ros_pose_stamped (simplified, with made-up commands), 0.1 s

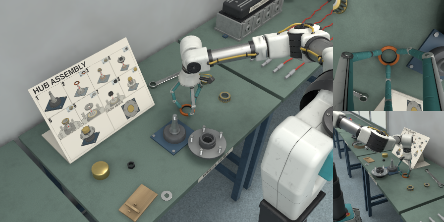R 574 -263 17, 0 0 -100, 0 100 0, 47, tips 0 -27 198, 27 16 199, -28 15 199. Base. Camera -103 490 1043, 51 -48 -72, -68 -73 0
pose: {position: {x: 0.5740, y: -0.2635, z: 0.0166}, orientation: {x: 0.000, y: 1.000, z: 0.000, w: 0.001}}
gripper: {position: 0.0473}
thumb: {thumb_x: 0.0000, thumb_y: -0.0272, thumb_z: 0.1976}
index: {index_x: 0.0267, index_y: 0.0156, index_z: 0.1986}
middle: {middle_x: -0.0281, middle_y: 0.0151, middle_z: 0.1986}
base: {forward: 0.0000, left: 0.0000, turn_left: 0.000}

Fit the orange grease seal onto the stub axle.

pose: {position: {x: 0.5739, y: -0.2629, z: 0.0340}, orientation: {x: 0.000, y: 1.000, z: 0.000, w: 0.001}}
gripper: {position: 0.0323}
thumb: {thumb_x: 0.0000, thumb_y: 0.0056, thumb_z: 0.1857}
index: {index_x: -0.0182, index_y: -0.0106, index_z: 0.1776}
middle: {middle_x: 0.0170, middle_y: -0.0100, middle_z: 0.1785}
base: {forward: 0.0000, left: 0.0002, turn_left: 0.000}
